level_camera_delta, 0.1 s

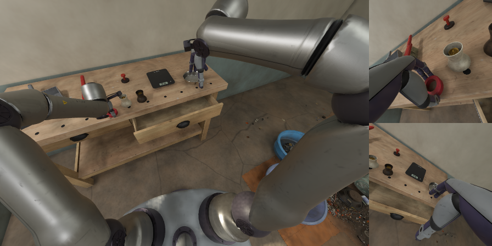R 53 296 475, 0 100 0, -23 0 97, 104, tips 17 -9 137, 28 112 138, 5 112 138, -11 31 88. L -429 536 489, -1 100 1, 68 1 -73, 50, tips 17 -19 137, 26 -86 138, 5 -85 138, -11 -29 81. Camera 1436, 0 80 61, 100 0 0

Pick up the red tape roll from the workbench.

R500499502502497502479t500512500i499489500m500488500r500500500 L502481501501501497485t501481497i499510499m500513497r500501495
